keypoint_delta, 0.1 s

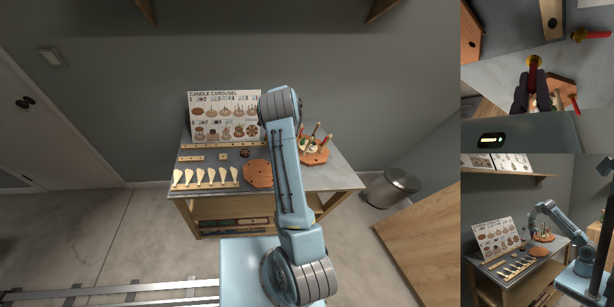R 243 557 637, 0 100 1, -3 -1 100, 12. Base. Camera 661, 0 73 68, 100 0 0

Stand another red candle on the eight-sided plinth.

R561503492494500512506500488 B500500500
